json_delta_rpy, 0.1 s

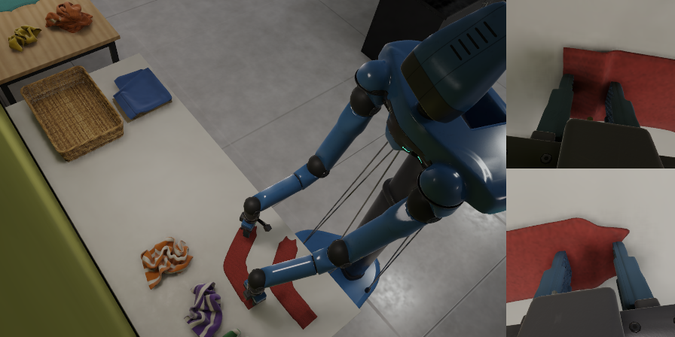R 493 -124 814, 0 1 -100, -66 -75 0, 45. L 563 173 815, 0 0 -100, 25 -97 0, 35. Base. Camera 845 631 2554, -22 -51 -83, -95 29 8

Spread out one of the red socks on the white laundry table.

{"right": {"position": {"x": 0.5, "y": 0.7, "z": 0.5}, "grip": 0.37}, "left": {"position": {"x": 0.3, "y": -0.4, "z": 0.0}, "grip": 0.27}}
